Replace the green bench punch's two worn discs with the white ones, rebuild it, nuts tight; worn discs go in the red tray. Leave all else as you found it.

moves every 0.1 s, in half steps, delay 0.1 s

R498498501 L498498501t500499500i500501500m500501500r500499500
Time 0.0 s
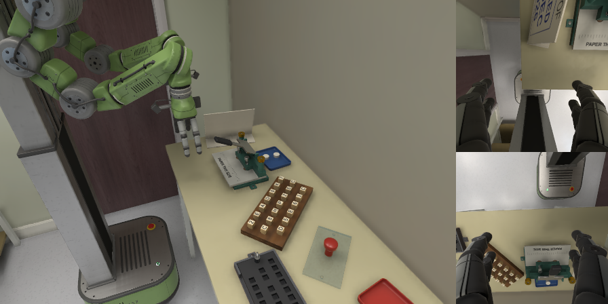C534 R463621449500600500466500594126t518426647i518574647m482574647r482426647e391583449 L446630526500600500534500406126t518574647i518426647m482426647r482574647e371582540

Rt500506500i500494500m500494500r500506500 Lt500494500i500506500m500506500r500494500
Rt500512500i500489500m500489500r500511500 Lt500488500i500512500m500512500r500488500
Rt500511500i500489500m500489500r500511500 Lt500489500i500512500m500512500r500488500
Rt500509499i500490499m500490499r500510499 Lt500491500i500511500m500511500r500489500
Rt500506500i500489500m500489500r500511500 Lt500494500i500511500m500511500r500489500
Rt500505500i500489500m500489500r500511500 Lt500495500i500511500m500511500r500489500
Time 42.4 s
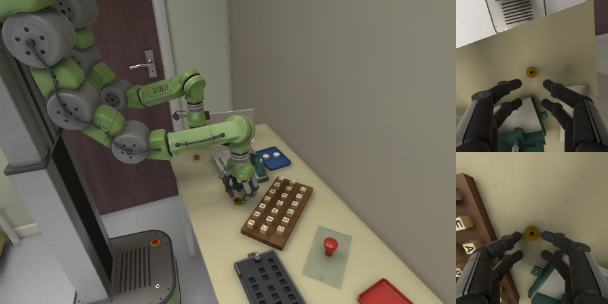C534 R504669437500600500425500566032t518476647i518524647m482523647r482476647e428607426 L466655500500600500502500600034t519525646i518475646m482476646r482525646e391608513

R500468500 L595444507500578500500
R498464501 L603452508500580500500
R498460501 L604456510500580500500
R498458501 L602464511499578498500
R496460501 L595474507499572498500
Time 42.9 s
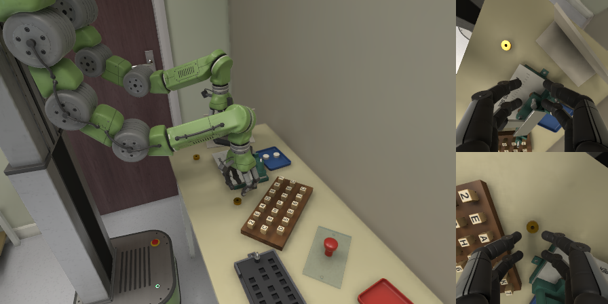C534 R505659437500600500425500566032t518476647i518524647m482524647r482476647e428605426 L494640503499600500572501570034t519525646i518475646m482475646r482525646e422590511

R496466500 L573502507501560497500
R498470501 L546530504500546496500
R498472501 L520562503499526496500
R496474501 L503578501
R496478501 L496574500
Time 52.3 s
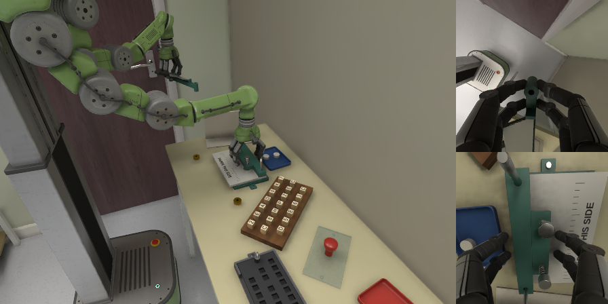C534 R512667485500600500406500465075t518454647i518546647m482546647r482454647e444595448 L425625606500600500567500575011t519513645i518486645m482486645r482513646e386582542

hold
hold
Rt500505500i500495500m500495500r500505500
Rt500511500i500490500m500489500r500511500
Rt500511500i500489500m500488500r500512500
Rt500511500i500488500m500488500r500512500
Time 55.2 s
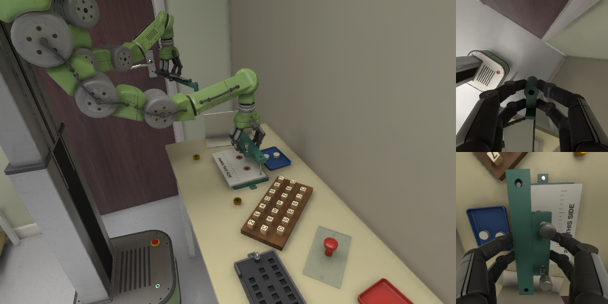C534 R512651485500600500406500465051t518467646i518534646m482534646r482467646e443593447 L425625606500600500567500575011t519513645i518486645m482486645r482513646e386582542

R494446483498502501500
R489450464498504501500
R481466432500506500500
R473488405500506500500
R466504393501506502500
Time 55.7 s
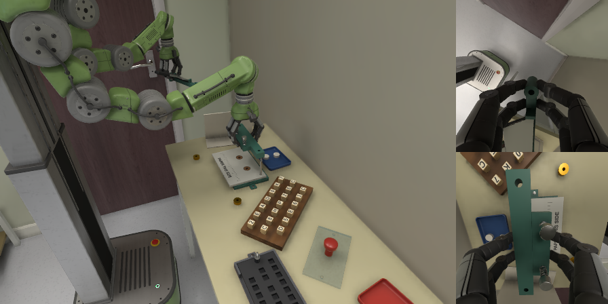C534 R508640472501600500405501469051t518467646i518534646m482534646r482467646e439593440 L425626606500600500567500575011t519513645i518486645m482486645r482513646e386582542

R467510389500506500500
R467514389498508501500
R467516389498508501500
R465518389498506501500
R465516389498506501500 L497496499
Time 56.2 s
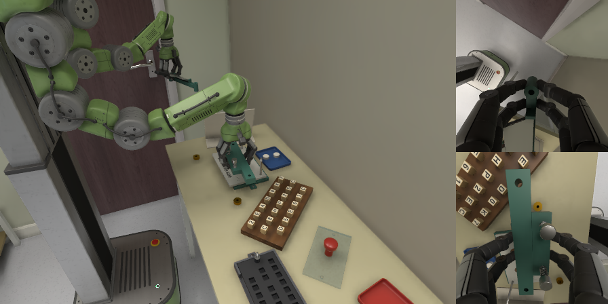C534 R500644443501600500403501475051t518467646i518534646m482534646r482467646e426600427 L425625606500600500567500575011t519513645i518486645m482486645r482513646e386582542

R467516389501508502500
R467516389501508502500
R467516389498506501500
R468516390497506499500
R466518391498508501500
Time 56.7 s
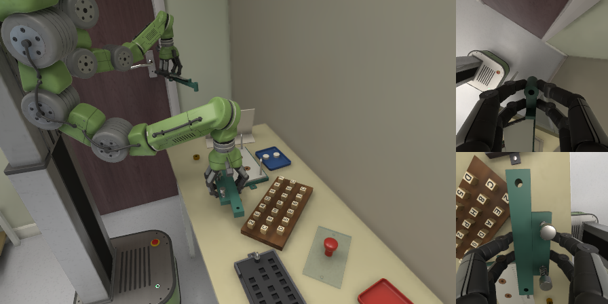C534 R492649414500600501402500481051t518467646i518534646m482534646r482467646e416603419 L425625605500600500567500575011t519513645i518486645m482486645r482513646e386582542

R466520393498508501500
R468530399498506501500
R471544411500506500500
R480558441
R489568472498504501500
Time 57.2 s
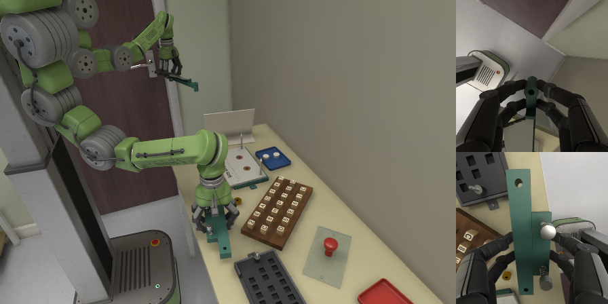C534 R485658392500600501401500486051t518467646i518534646m482534646r482467646e413605415 L425625605500600500567500575011t519513645i518486645m482486645r482513646e386582542

R496562491
R497546499
R498528501
R498516501499500498500
R498506501
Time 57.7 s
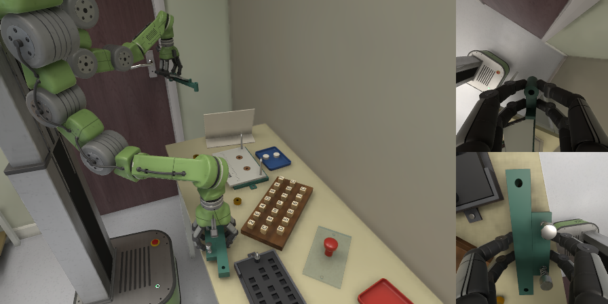C534 R485672390499600500401499488051t518467646i518534646m482534646r482467646e412609415 L425625605500600500567500575011t519513645i518486645m482486645r482513646e386582542

hold
hold
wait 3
R498498501
hold
hold
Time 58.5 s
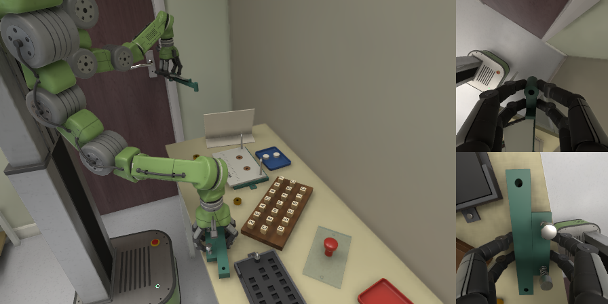C534 R485673390500600500401500488051t518467646i518534646m482534646r482466646e412609415 L425625605500600500567500575011t519513645i518486645m482486645r482513646e386582542

hold
R497498499t500518495i500473492m500473492r500526492
Rt500499500i500499500m500499500r500501500
Ri500501500m500501500r500499500
Rt500499500i500501500m500501500r500499500
R498496501t500499500i500501500m500501500r500499500
R498492501t500498500i500502500m500502500r500499500
R499484498t500492500i500509500m500508500r500492500
R499476498t500491500i500510500m500510500r500491500
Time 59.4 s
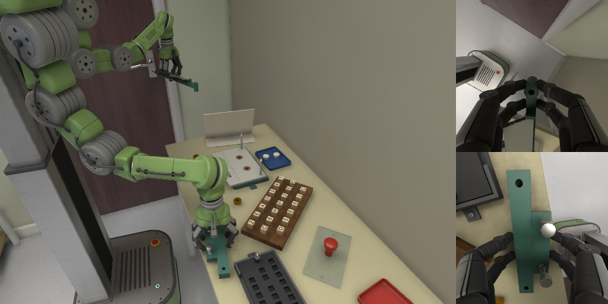C534 R485671390500600500401500488059t518463646i518537647m482537646r482463646e412609415 L425625605500600500567500575011t519513645i518486645m482486645r482513646e386582542

R497462499i500507500m500507500
R497450499
R499450498
R497460499
R497478499
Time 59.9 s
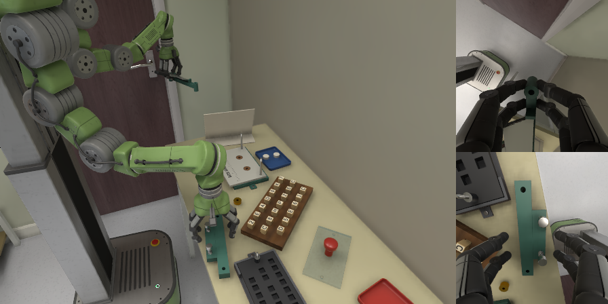C534 R485660390500600500401500488075t518454646i518545647m482545646r482455646e412606415 L425625606500600500567500575011t519513645i518486645m482486645r482513646e386582542

hold
hold
hold
Rt500497500i500504500m500504500r500496500
Rt500482500i500518500m500518500r500482500
Rt500463493i500538493m500538493r500462493
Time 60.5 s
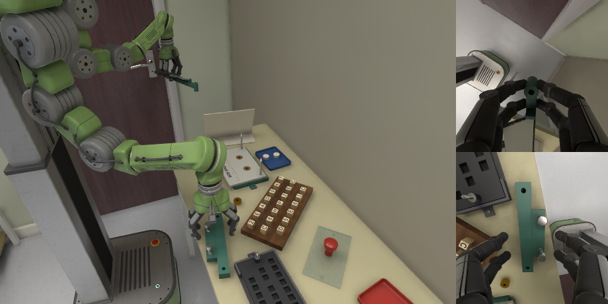C534 R485659390500600500401500488086t518449647i518551647m482551647r482449647e412606415 L425625606500600500567500575011t519513645i518486645m482486645r482513646e386582542

Rt500454484i500548484m500548484r500452484 Lt499471484i501544469m501545465
Rt500464482i500539482m500539482r500461482
hold
Rt500490492r500491494
Rt500493494
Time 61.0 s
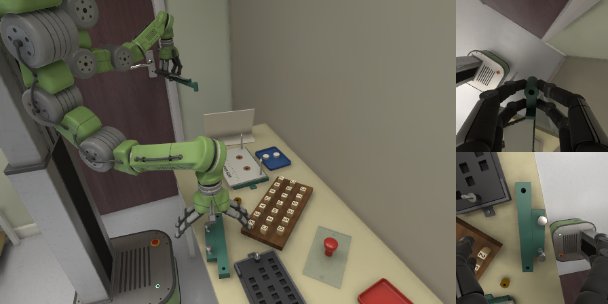C534 R485659390500600500401500488126t518400629i518601629m482600630r482400630e412606415 L425625606500600500567500575011t519513645i518486645m482486645r482513646e386582542

hold
R500490504t500512509i500494503m500494503r500507504
R504470516500498500500i500488508m500488508r500513509
R510458539500496500500i500487508m500487508r500513508
R520458571500494500500t500505504i500489507m500493504r500511507
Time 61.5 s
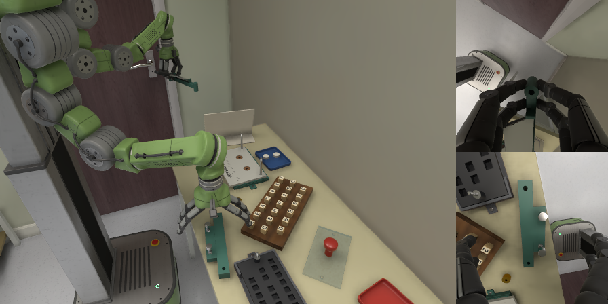C534 R486655393500600500401500487126t518409636i518594634m482593635r482407635e413605415 L425625605500600500567500575011t519513645i518486645m482486645r482513646e386582542

R528468598500492500500t500503503i500497502m500496503r500502501
R533476611500492500500t500503503i500496503m500497503r500504503
R533484618502492499500t500503501i500495503m500495503r500506503
R530486619502492499500t500511505i500481509m500482508r500520509
R528486620502490499500t500501500i500499500m500499500r500501500
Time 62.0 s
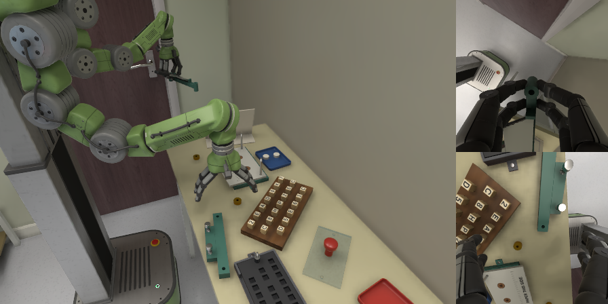C534 R493648420500600499402500480126t518415640i518584640m482584641r482417641e417603420 L425625606500600500567500575011t519513645i518486645m482486645r482513646e386582542

R525486619502492499500t500498500i500504498m500504498r500495498
R521486620502492499500
R520486621502492499500
R518484622504492499500
R513486621504492499500
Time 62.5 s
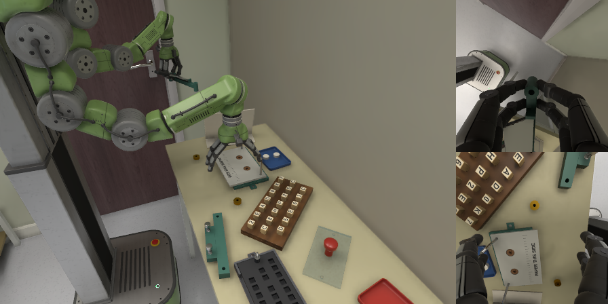C534 R500644457500600499404500472126t518415640i518585640m482585640r482415640e429599432 L425625606500600500567500575011t519513645i518486645m482486645r482513646e386582542

R509494616502492499500
R508508606502492499500
R507532581502494499500
R504562545502496499500
R501584515
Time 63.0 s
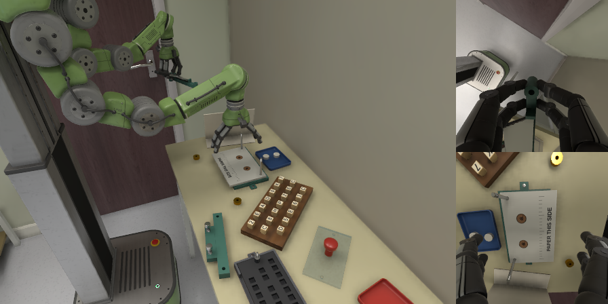C534 R502648480500600499406499466126t518415640i518585640m482585640r482415640e435597443 L425625606500600500567500575011t519513645i518486645m482486645r482513646e386582542

R499594498
R498586494504500499500
R498562494
R500538496
R500524496
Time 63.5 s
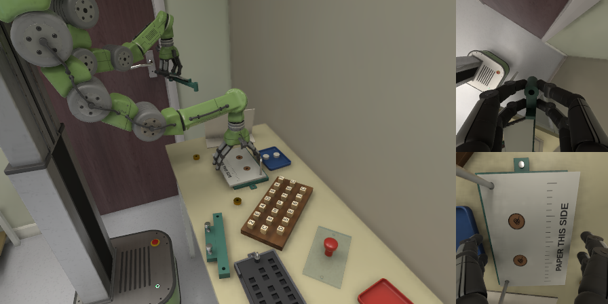C534 R502669482500600500406500465126t518415640i518585640m482585640r482415640e435601443 L425625606500600500567500575011t519513645i518486645m482486645r482513646e386582542

R499516496
hold
R499500496
hold
hold
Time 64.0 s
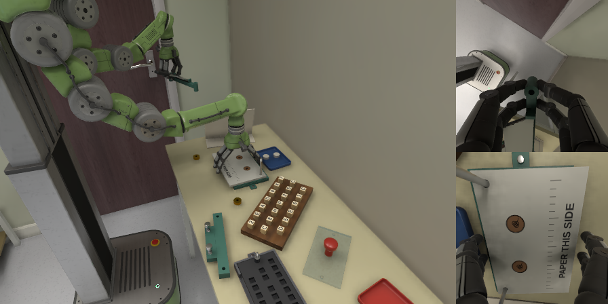C534 R502672481500600500406500466126t518415640i518585640m482585640r482415640e435602443 L425625606500600500567500575011t519513645i518486645m482486645r482513646e386582542

hold
hold
R499498496
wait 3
Rt500508504i500495503m500495503r500506503
Rt500514506i500490506m500490506r500511506
Rt500513505i500489506m500489506r500512506
Ri500489504m500489504r500511504
Rt501500500i500494502m500495502r500504501
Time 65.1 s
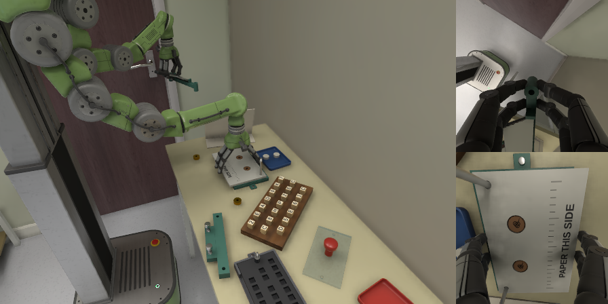C534 R503671481500600500406501466126t518422644i518580644m482580643r482421644e435602443 L425625606500600500567500575011t519513645i518486645m482486645r482513646e386582542

Rt500507503i500483506m500484506r500515505
Rt500516506i500473508m500473508r500527508
Rt500519506i500471508m500472508r500530508
Ri500473507m500473507
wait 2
R499484496
R499466496
R499452498
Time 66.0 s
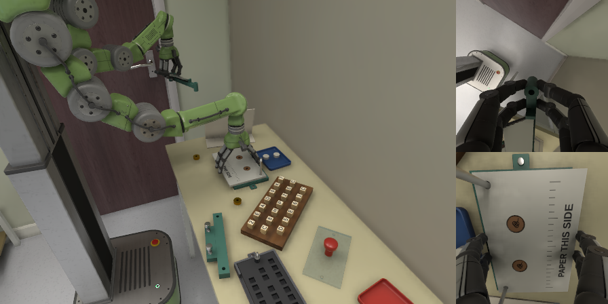C534 R502669481500600500406500466126t518422644i518577644m482577644r482422644e435602443 L425625606500600500567500575011t519513645i518486645m482486645r482513646e386582542

R499448498
R497444499
R499444498
R499446498
R499450496
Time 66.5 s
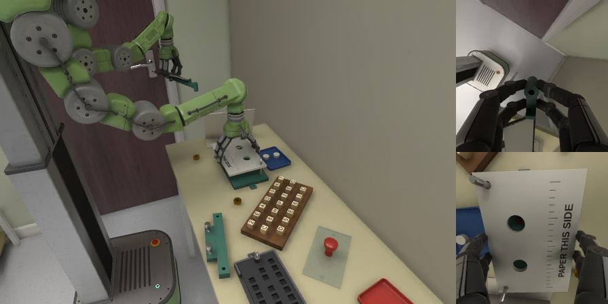C534 R502657481500600500406500465126t518422644i518577644m482577644r482422644e435600443 L424625606500600500567500575011t519513645i518486645m482486645r482513646e386582542

R496448495
R488448492
R464460479
R438476466
R419496454
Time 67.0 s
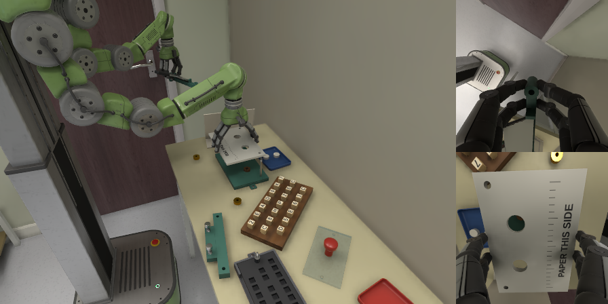C534 R498645478500600500406501466126t518422644i518577644m482577644r482422644e429599440 L425625606500600500567500575011t519513645i518486645m482486645r482513646e386582542

R408512447e419522455
R402522445
R402526445
R408536447
R413544449 Li500543470m500545464
